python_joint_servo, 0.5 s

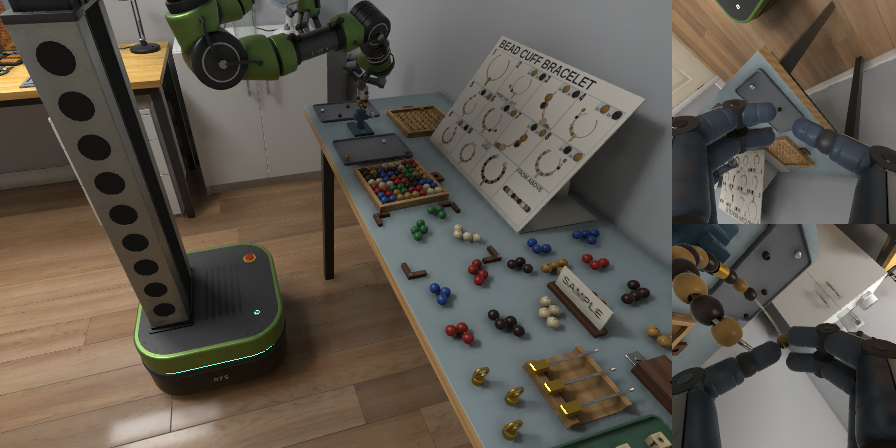R joints -15 8 91 19 -66 -121, 538 47 941, -9 80 -59, -81 28 51, 4, tips 0 -11 129, 12 11 132, -12 9 130. L joints 29 3 109 12 -88 -155, 474 343 961, 0 -50 -87, 71 61 -35, 13, tips 0 15 130, 12 -15 131, -12 -14 131. Torso joints 716. Base. Camera 190 -990 1308, 20 75 -63, 97 -26 0
right.servo_j([-0.253, 0.138, 1.597, 0.338, -1.146, -2.113])
right.gripper.move(0.004)
right.move_thumb(0.000, -0.011, 0.129)
right.move_index(0.012, 0.011, 0.132)
right.move_middle(-0.012, 0.009, 0.130)
left.servo_j([0.506, 0.059, 1.901, 0.212, -1.535, -2.697])
left.gripper.move(0.013)
left.move_thumb(0.000, 0.015, 0.130)
left.move_index(0.012, -0.015, 0.131)
left.move_middle(-0.012, -0.014, 0.131)
torso.move(0.716)
base.move(0.000, 0.000, 0.000)

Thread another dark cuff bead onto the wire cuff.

right.servo_j([-0.252, 0.137, 1.600, 0.338, -1.148, -2.113])
right.gripper.move(0.012)
right.move_thumb(0.000, -0.015, 0.129)
right.move_index(0.012, 0.014, 0.131)
right.move_middle(-0.012, 0.014, 0.130)
left.gripper.move(0.012)
